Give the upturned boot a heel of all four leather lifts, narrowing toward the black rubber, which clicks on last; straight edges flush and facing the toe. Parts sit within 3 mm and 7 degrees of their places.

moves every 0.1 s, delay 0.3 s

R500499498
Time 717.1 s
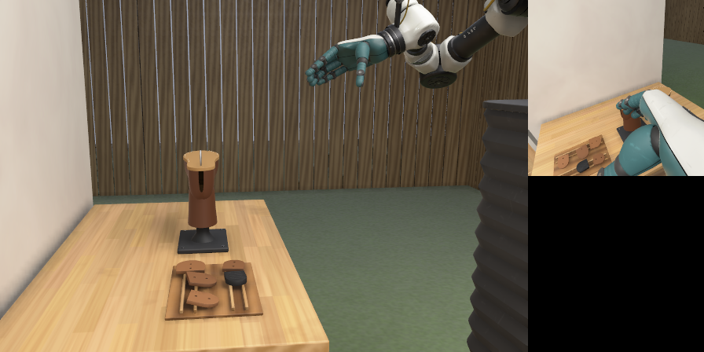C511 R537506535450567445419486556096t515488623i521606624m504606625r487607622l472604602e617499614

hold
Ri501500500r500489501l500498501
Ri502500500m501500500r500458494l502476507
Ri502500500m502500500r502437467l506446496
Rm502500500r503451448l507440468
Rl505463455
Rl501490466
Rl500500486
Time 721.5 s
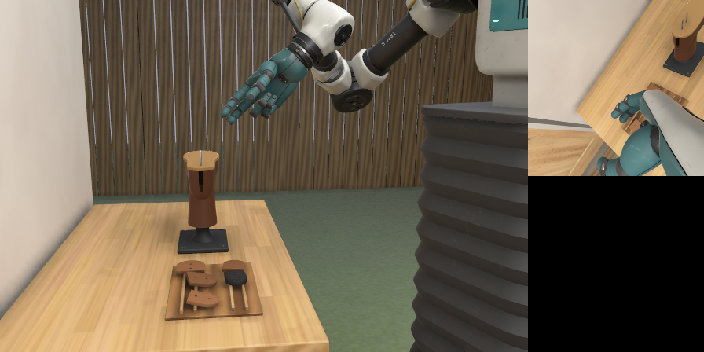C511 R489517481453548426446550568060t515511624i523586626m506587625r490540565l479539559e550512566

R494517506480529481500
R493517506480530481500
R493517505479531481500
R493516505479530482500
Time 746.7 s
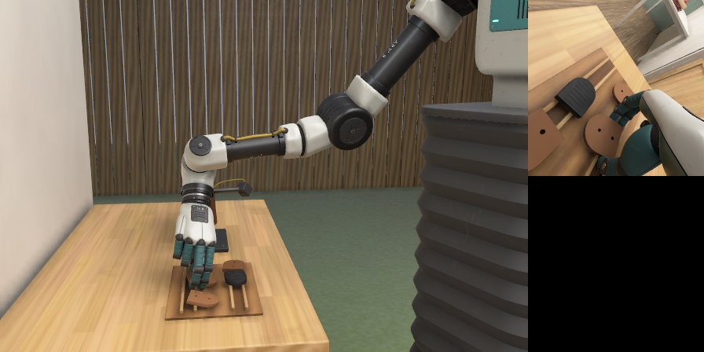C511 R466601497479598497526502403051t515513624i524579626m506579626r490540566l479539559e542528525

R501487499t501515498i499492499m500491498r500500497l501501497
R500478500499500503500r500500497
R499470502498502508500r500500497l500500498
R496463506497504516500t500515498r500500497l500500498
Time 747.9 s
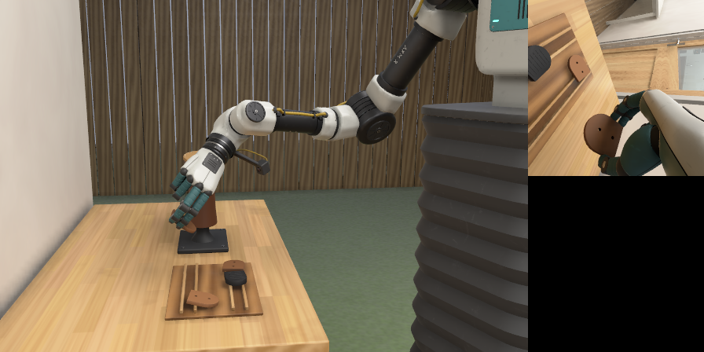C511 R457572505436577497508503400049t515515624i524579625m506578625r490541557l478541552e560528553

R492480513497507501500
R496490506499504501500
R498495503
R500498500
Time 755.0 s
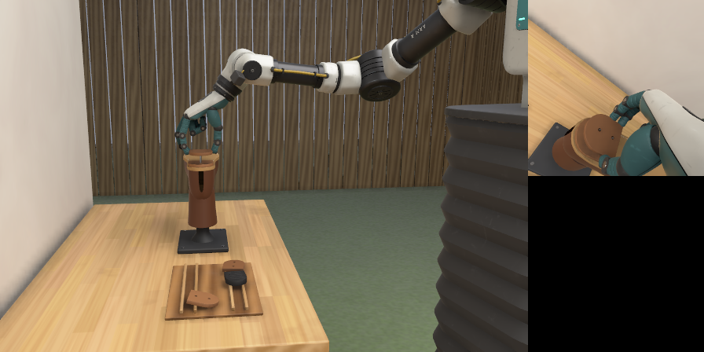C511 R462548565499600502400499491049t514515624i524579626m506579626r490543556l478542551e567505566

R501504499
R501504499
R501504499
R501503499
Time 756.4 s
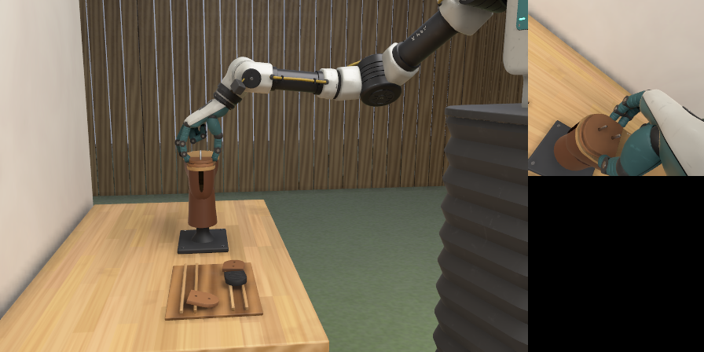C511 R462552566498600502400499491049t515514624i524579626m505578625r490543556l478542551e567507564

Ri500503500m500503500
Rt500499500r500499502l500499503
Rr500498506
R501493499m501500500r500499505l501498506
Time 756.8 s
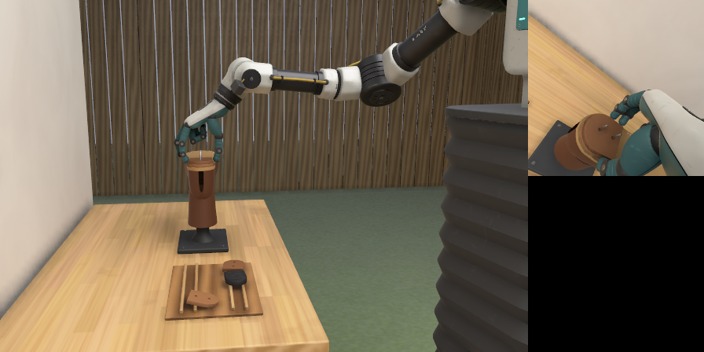C511 R462553565499600502400499491058t515510624i524584626m505583625r490543556l478542551e567508564

R501483499l500499504
R500476496502497502500r500500502l500500503
R500475492505491506500r500500502l500500502
R499479485509483510500r500500502
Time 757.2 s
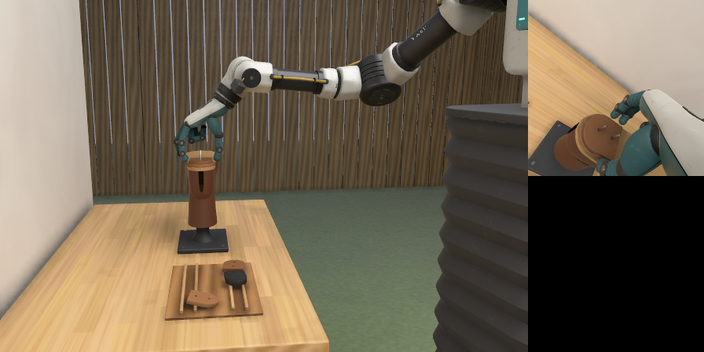C511 R462551565499600502400499491059t515509624i524584626m506583625r490541561l478540556e567507564

R498484477513476514500i500499499r500500502
R497491470515472517500l501500501
R498496466516471518500r500500502
R499501462516471519500r500499501
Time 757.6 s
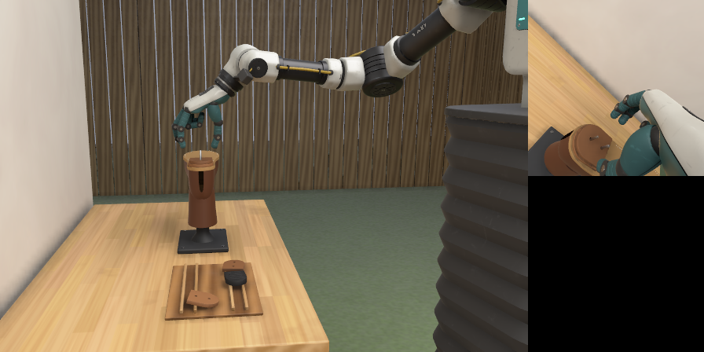C511 R461544563491599507402493480059t515509624i524584626m506583625r490541563l478540558e569503569

R501505459515471520500r500499501l500499501
R503509455514472520500
R505512453513474519500
R507517450512477516500
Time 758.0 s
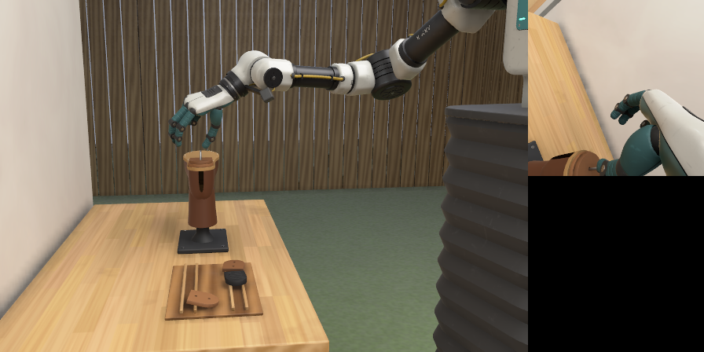C511 R458542549459589520424479438059t515509624i524583625m506583625r490541566l479540559e574504570

R508521448510479514500
R510525444507481511500
R512531441505482507500
R513537438504484501500
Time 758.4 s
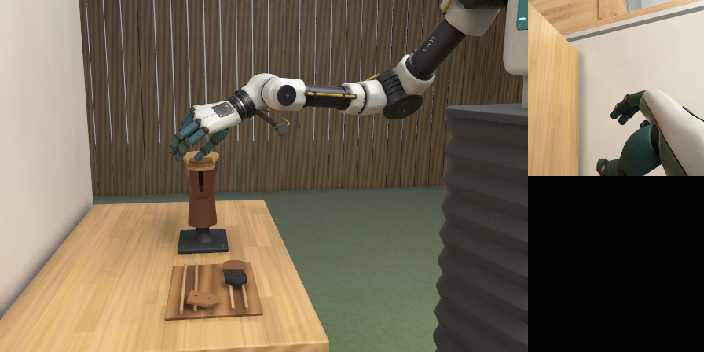C511 R459547531433573516455478413059t515509624i524583625m506583625r490540566l478539560e578515564

R513540438503485495500
R512544439502486488500
R512546442501487481500
R511547445501488473500
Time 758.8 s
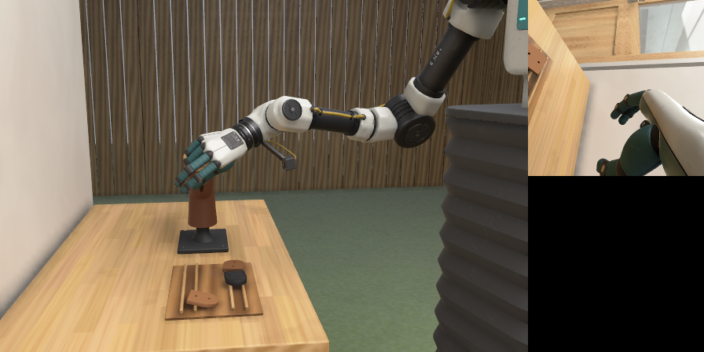C511 R463560508426567505478482404059t515509624i524583625m506583625r490540566l478539560e581529548

R510547451502490468500
R509543460503493468500
R507535473504495472500
R505526485504497481500
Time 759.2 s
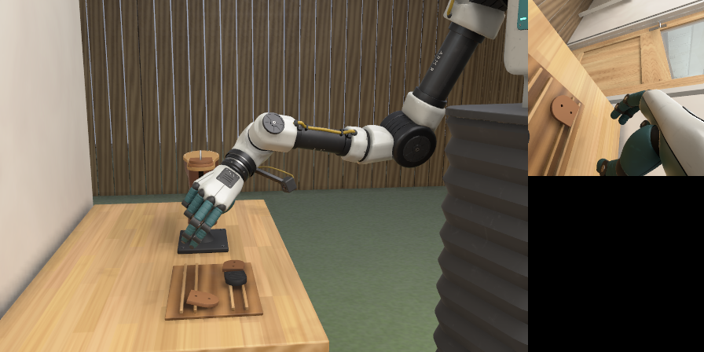C511 R468580485447585495490488401059t515509624i524583625m506583625r490540566l478539560e574537525

R503519494503499490500
R503513498
R501505500
hold
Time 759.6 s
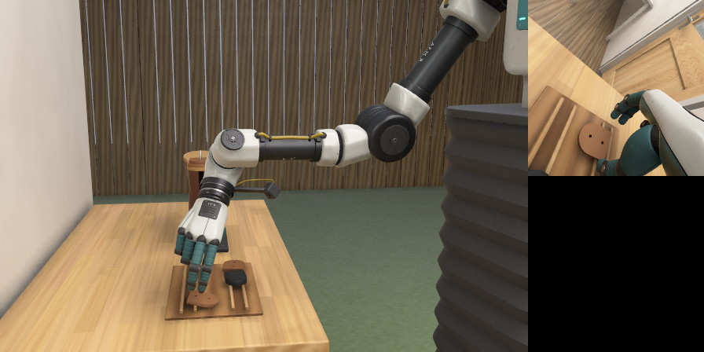C511 R471594475478598496494495400059t515509624i524583625m506583625r490540566l478539560e558532508

hold
Rt500502500i500499500m500499500
R500500500500500501500
R500502500t500501500
R500504500
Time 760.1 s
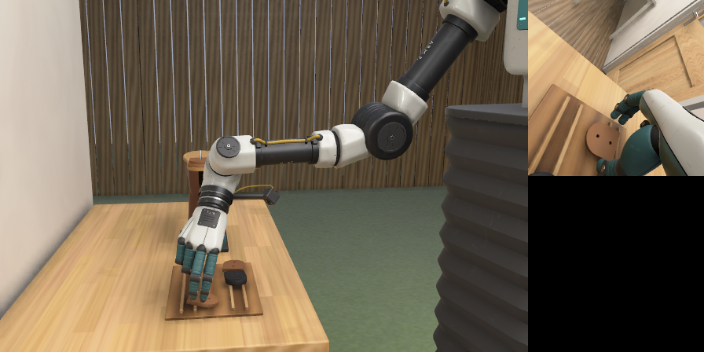C511 R471597475480598497493496400059t515509624i524583625m506583625r490540566l478539560e556530506

R500504500500501501500
R500503499
R500503499
R500503499
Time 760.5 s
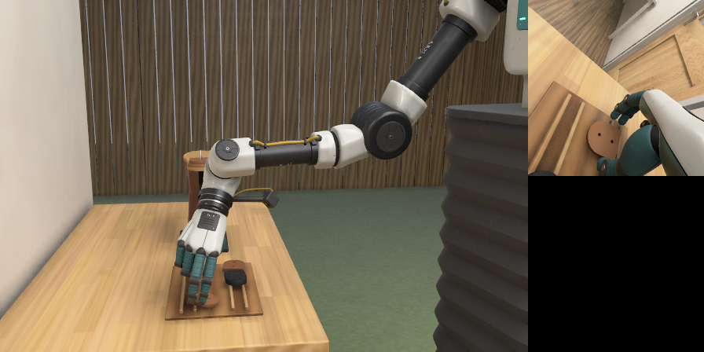C511 R471598476479598497493495400057t515511624i524582625m506583625r490540566l478539560e556530506

R500503499
R501502499
hold
R501499500
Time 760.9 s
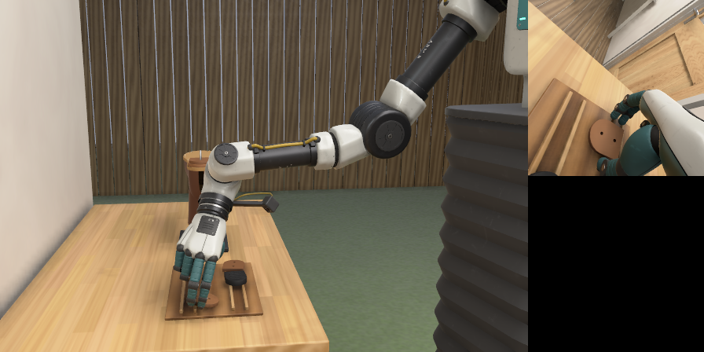C511 R471600475478598497492495400057t515511624i524582625m506583625r490540566l478539560e555530505

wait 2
Rt500505500i500495500m500495500
hold
Rt500505500i500495500m500495500
Rt500504500i500495500m500495500
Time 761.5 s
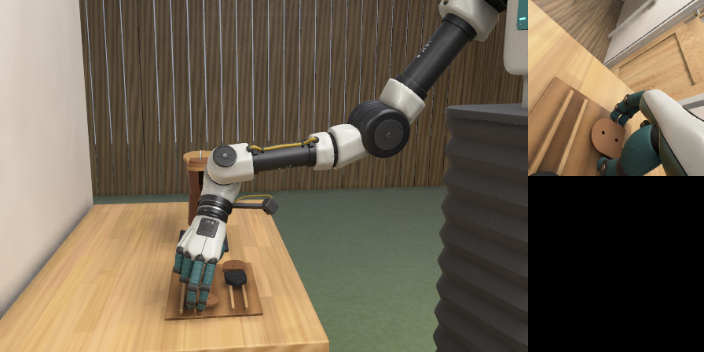C511 R470601475478598497492495400057t515511624i524582625m506583625r490540566l478539560e555529505

Rt500499500m500499500
Rt500503499i499500500m500499499
Rt500510499i499498500m500497499r500500498l501501498
Rt501516498i499496499m500494498r500500497
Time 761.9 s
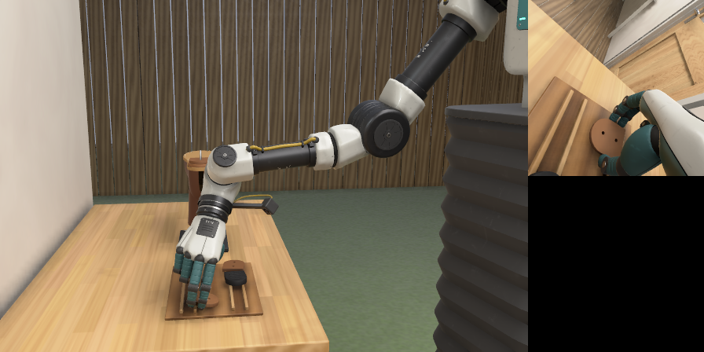C511 R470601475478598497492495400047t515515624i524576625m506577626r490540566l478539560e555529505

R501494499i500494499m500493498r500500497l501500497
R501486499t501514498i500492499m500491498r500500497l501500497
R501476502499500503500r500500497
R500467506497502509500r500500497l500500498
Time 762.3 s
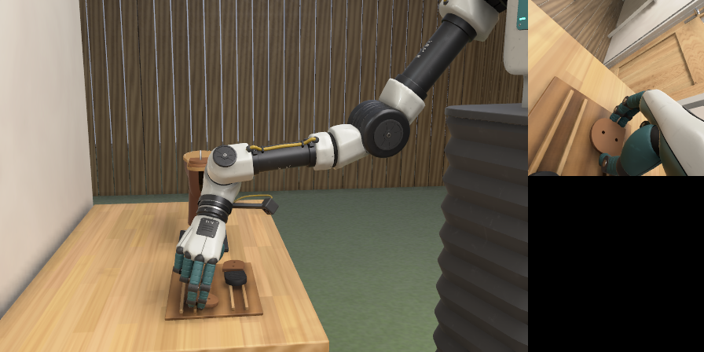C511 R470601475478598497492495400045t515517624i523577625m506577625r490540564l479540558e555529505

R497459516496504518500r500500497l500500498
R493453527495507526500
R490449538496509531500r500501497l500501498
R488448546496512530500
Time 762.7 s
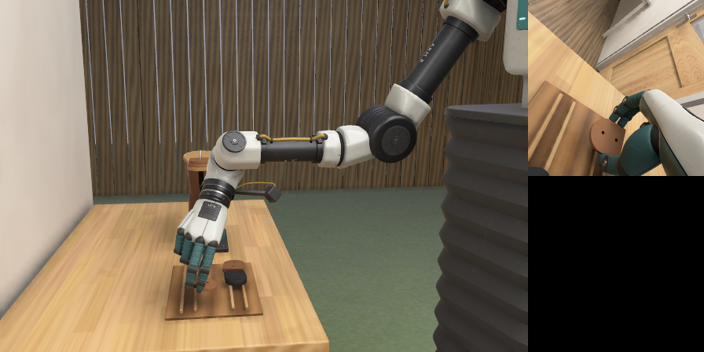C511 R470593476473596496492494401045t515516624i524576625m507576625r490540561l479540555e559532509

R487448551497513526500
R486449555497514520500t501515498m499493499r500501499l500501499
R485451557497514513500
R485454559497515506500
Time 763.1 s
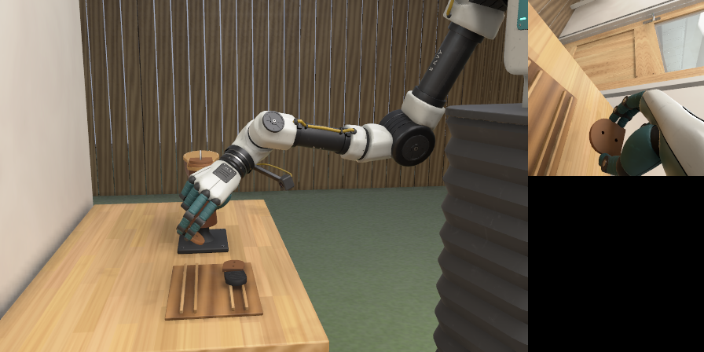C511 R464572492437577498483483403045t515516624i524576625m507576625r490541557l479540552e574537527

R486458559496516500500r499501499l500501499
R488462558495518495500
R491469554493519491500
R493473550490520488500
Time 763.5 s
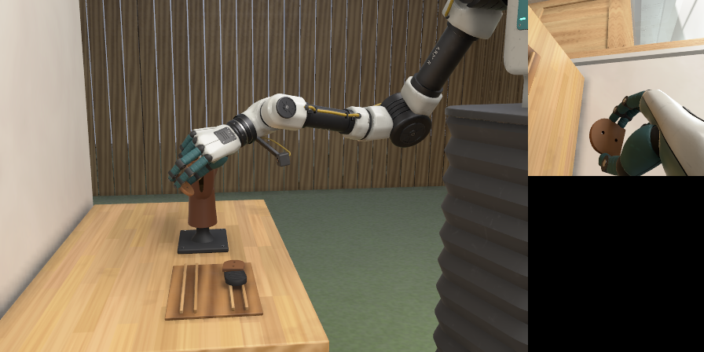C511 R458554515427568508468476409045t515516624i524576625m506576625r490541557l478541552e578529547

R496478547488522484500
R499482544487524482500
R502486542486526480500
R504489538485528480500
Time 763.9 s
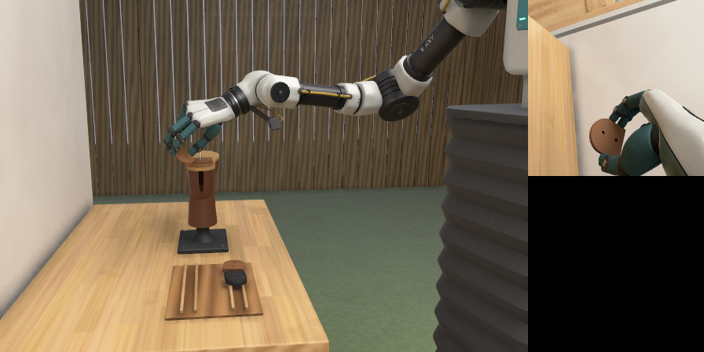C511 R455543537440578517443472423045t515516624i524576625m506576625r490542556l478542551e576516562

R506493534484529480500
R508498531484529480500
R508501527485527482500
R508503521488524484500
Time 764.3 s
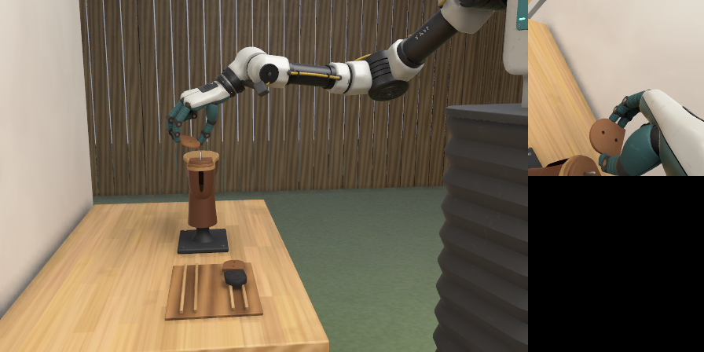C511 R457539552465592517417478449045t515516624i524576625m506576625r490542556l478542551e572505569

R506507513491518489500
R504512505495509494500
R502512501499503498500
R501506499
